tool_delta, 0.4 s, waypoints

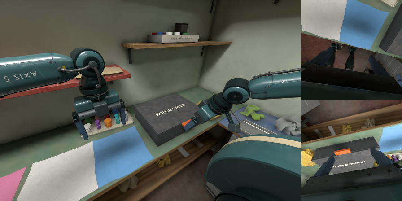R 200 321 365, -23 90 37, -84 0 -54, 110. L -149 259 268, 0 100 0, 84 0 55, 110. Base. Head -33 30. Camera 497, 0 50 87, 100 0 0

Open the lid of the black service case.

R504478526501463501500 E500501
